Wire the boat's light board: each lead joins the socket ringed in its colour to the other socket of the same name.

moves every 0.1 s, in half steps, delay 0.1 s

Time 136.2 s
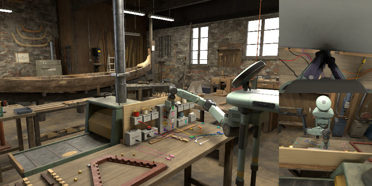C509 R559627717483597515568501573000e652605711

hold
hold
hold
R500500500500500500526
hold
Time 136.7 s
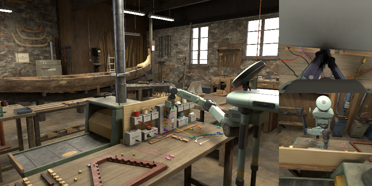C509 R559627716482597516568500573000e652605711

hold
hold
hold
hold
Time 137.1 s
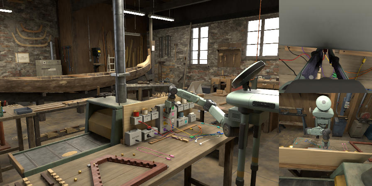C509 R559627716482597516568500573020e652605711

hold
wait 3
R500502500503502503500
R500504500505502506500
R500506500509504511500
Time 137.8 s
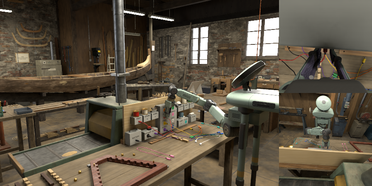C509 R559627716481597517568500573026e654605711

R499508498515504514500
R500508497516506515500
R500508497516506515500
R500506500512504511500
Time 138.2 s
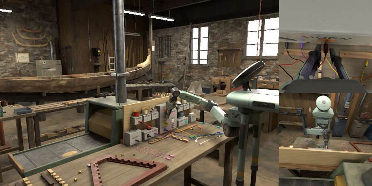C509 R559629716474593526570500571026e658607712

R500506500507502508500
R500502500504502505500
hold
hold
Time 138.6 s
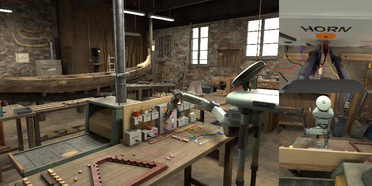C509 R559630716469589532572500569026e661608713

hold
R500502500500500500474
hold
hold
hold
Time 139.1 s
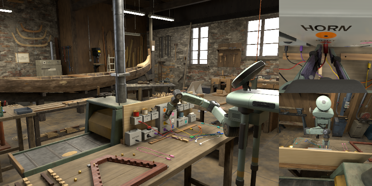C509 R559630716469589533572500569017e661608713

hold
hold
R500498500497500497500
R500496500493500495500
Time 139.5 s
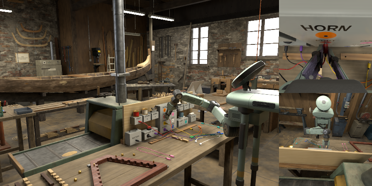C509 R559630716469589533572500569013e661608713

R498496501489500491500
R498494501485500486500e475484493
R500492503483500483500
R498494504484500485500
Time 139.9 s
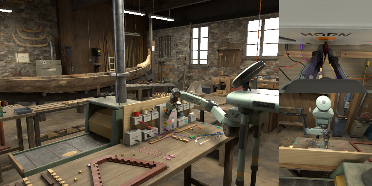C509 R559629716475593525572500569013e657606712

R497496505492500491500
R492500509
R488502513504500505500
R484504519505500506500
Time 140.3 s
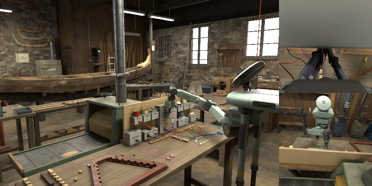C509 R559628716483597518572500569013e652605711

R483504520
hold
R492502509503502503500
R498500504500502500500
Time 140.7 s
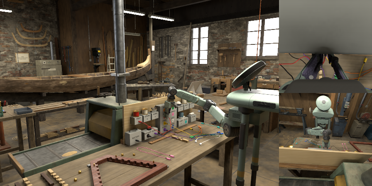C509 R558628717482597518572500570013e652605711

R501498502499502498500
hold
hold
hold
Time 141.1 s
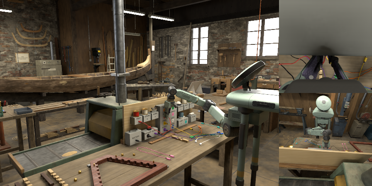C509 R558628717483597517572500569013e651605711

R501498502500500500510
R501498502500500500506
hold
hold
R500492497500500500526
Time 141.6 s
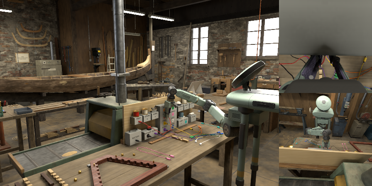C509 R559628717483597517572500569019e651605711

R503474495
R515464484
R534466466500496500500e527480498
R558478445499484498500e560472499
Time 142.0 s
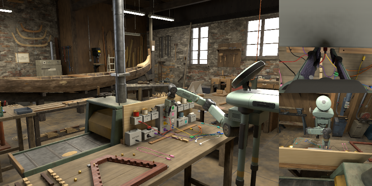C509 R561623715483597517572500570038e654602710

R583494428497470497500e585480503
R610506423496454495500e609498506
R636518427495442494500e632510502
R644524446496436493500e642512490
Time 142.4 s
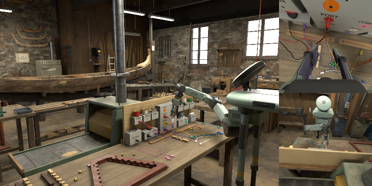C509 R577621702481597513556500583045e669599710

R646530466495432491500e646512476
R634530487496432490500e634518468
R623532502496432490500e623516459
R617532507498432491500e610516453
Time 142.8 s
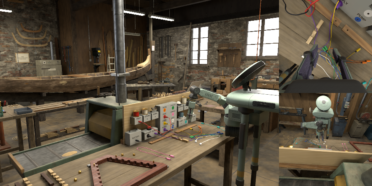C509 R609628694483598502507499600045e705603704

R617532510499430490500e609506440
R614530512501432492500e603496429
R617530513502432490500e598494420
R615532511503432492500e590500417
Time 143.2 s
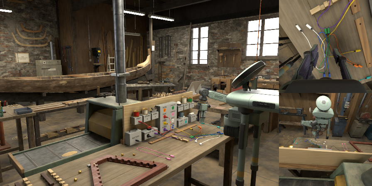C509 R634634697489599496458499591045e727604690

R614532512503434492500e580498412
R615530514505432493500e576494402
R613530511506434495500e567492394
R613536511506434495500e561502394
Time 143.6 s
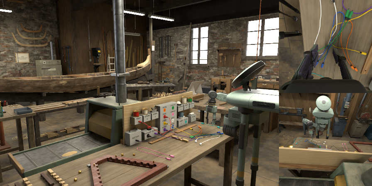C509 R655640699495600495424499565045e740605675

R608544512506436495500e554520403
R596552512506442498500e547574438
R573560508506454498500e531618478
R551558506503468497500e517626501
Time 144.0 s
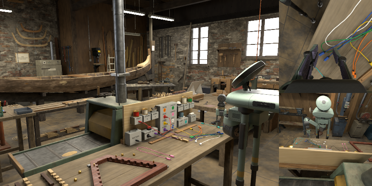C509 R679651701498600499402499521045e754619655

R524540503e505582506
R507522502502494499500e498546510
hold
hold
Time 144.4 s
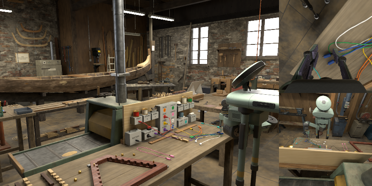C509 R684658702499600500401499511045e754631656

hold
hold
hold
R496508501500510500479
R491518502500520500500e499480496
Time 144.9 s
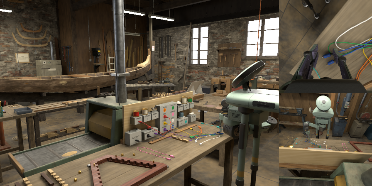C509 R684658702500600500401500511045e754631656

R485528505500532500500e497478500
R481534506500538500500e499470498
R484534503500530500500e498484501
R493532501500518500500e500498497
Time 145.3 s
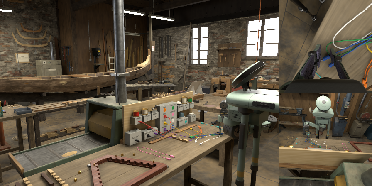C509 R681665703500600500406500534024e754626656

R496520501
R500512500
hold
R500504500500500500476
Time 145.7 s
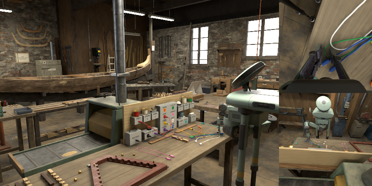C509 R680668703500600500408500538024e754627656

hold
hold
hold
hold
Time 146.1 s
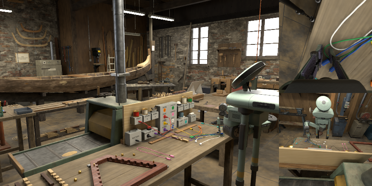C509 R680668703500600500408500538011e754627656

hold
hold
hold
hold
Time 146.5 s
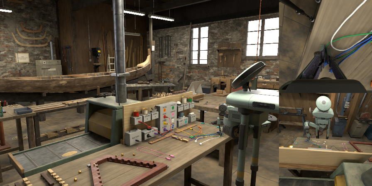C509 R680669703500600500408500538004e754627656

hold
hold
hold
hold
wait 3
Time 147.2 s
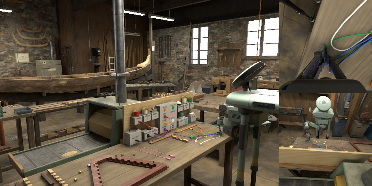C509 R680669703500600500408500538004e754627656

R501496502
R505476503
R512456511498500501500
R528450523494500502500
R544454539490500504500e498480501
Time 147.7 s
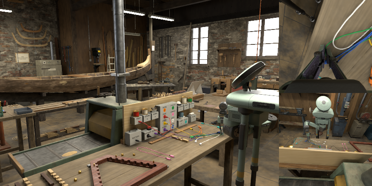C509 R681664704500600500408500538004e754625656

R556460547485500505500e497468500
R563464554485500505500e496454498
R565468557485500505500e492442499
R565466557487500503500e485420497
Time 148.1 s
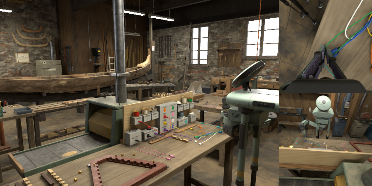C509 R694654715495599489408500538004e753616656

R560460554493500504500e478404493
R551448553e475412495
R532430546514498498500
R511414538529496494500
